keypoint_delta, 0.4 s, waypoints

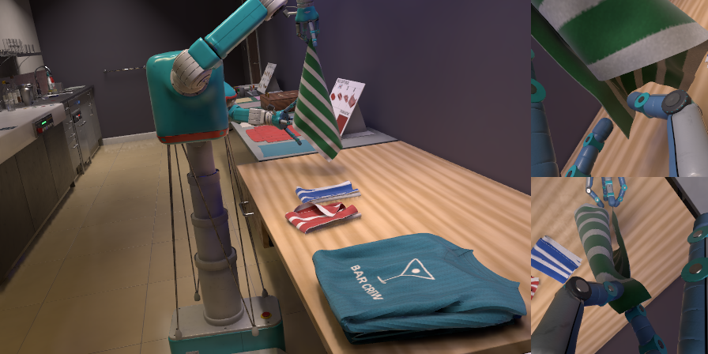R 160 47 1845, 5 99 15, 99 -7 14, 0, tips 0 -4 119, 83 0 119, 0 4 120, -79 0 121. L 109 353 1903, 85 9 -51, -52 0 -86, 23, tips 0 19 122, 93 0 111, 0 -18 121, -92 0 112. Base. Camera 1357, -3 29 96, 99 11 0

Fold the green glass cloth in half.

R500500500495500499504499501t500520483i503500498m500469470r500500500 L501499500504501508494501492t500495499i501500498m500508498r497500497 B500500500
